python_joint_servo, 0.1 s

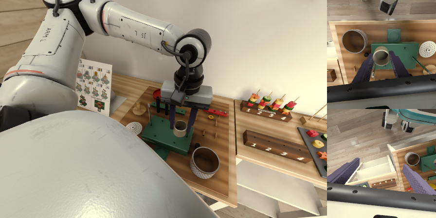R joints 156 40 -112 102 -38 104 -122, 321 -189 452, 0 0 -100, 0 100 0, 128. L joints 124 51 -115 127 -72 80 -78, 347 201 207, 0 0 -100, -53 85 0, 47. Torso joints 378. Base. Head 46 45. Camera 127 59 549, 49 51 -71, 72 -69 0
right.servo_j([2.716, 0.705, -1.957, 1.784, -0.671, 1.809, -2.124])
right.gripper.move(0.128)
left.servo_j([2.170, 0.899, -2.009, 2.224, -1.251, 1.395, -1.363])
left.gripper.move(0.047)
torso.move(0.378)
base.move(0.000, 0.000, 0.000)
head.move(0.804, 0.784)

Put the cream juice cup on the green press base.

right.servo_j([2.717, 0.707, -1.957, 1.786, -0.671, 1.809, -2.124])
left.servo_j([2.170, 0.896, -2.009, 2.224, -1.250, 1.396, -1.362])
left.gripper.move(0.041)
base.move(0.000, 0.000, 0.096)
head.move(0.803, 0.782)
